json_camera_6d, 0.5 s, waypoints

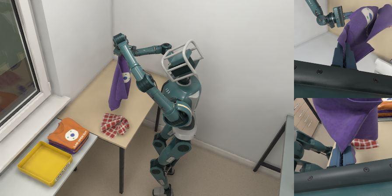R -149 -153 2067, -8 95 -31, -100 -7 5, 3. L -161 -297 1757, -1 20 98, -48 86 -18, 3. Base. Camera 1649, 7 -71 -70
{"right": {"position": [-0.149, -0.153, 2.067], "rotation": [-0.027, -0.311, -0.950, -0.996, -0.069, 0.052], "gripper": 0.003}, "left": {"position": [-0.161, -0.297, 1.757], "rotation": [0.879, 0.469, -0.089, -0.477, 0.861, -0.177], "gripper": 0.003}, "base": [0.000, 0.000, 0.000]}

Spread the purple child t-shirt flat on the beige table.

{"right": {"position": [-0.141, -0.206, 2.076], "rotation": [-0.140, -0.163, -0.977, -0.961, -0.215, 0.174], "gripper": 0.006}, "left": {"position": [-0.174, -0.297, 1.753], "rotation": [0.982, 0.188, -0.006, -0.186, 0.964, -0.193], "gripper": 0.005}, "base": [0.000, 0.000, 0.000]}
